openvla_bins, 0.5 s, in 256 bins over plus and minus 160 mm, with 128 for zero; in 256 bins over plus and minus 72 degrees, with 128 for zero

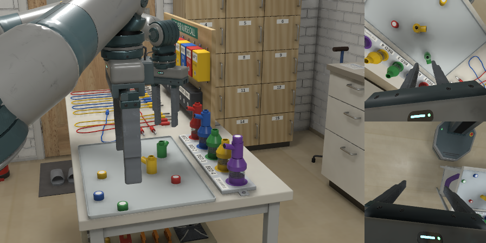R -89 59 749, 1 95 31, -23 -30 93, 128. L -47 -1 1369, 2 95 32, -91 -11 39, 44. Base. Camera 540, -1 -95 -31

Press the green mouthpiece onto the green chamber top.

128 128 128 128 128 128 255 122 144 130 128 123 126 87 128 128 128
